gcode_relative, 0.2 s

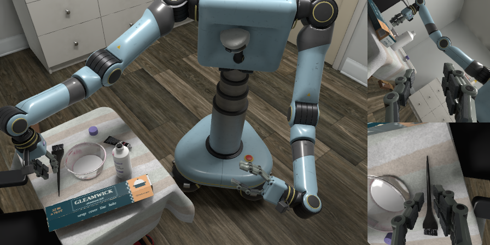R 600 -554 726, -5 14 -99, 41 -90 -15, 16. L 537 23 744, -18 -94 28, -49 33 81, 45. Camera 1141 -66 1553, -70 -9 -71, -14 99 1

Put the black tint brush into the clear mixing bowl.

T1 G91 G1 X0.1 Y4.9 Z-13.2 A-1.9 B-1.0 C0.2 S16.4
T2 G91 G1 X0.0 Y-0.1 Z0.0
